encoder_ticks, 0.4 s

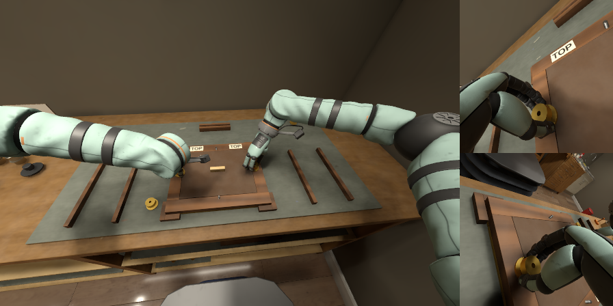R joints 91 57 -81 88 156 -88 -59, 486 -127 53, 0 -1 -100, -59 80 -1, 23, tips 12 20 105, 20 56 106, 6 56 105. L joints 106 53 -96 123 91 -104 154, 487 122 53, 0 0 -100, -92 -40 0, 24, tips 13 -19 105, 20 -55 105, 5 -56 105. Torso joints 189. Base. Camera 182 -8 465, 66 -8 -75, -9 -100 2
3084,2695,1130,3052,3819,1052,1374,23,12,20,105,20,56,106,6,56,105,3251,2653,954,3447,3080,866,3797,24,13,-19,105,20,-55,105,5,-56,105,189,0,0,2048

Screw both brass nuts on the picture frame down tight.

3133,2845,1026,3290,3472,1526,1828,6,14,36,101,19,51,104,5,48,103,3128,2826,1049,3483,2858,1314,3031,6,14,-36,101,19,-50,103,5,-48,103,188,0,0,2048
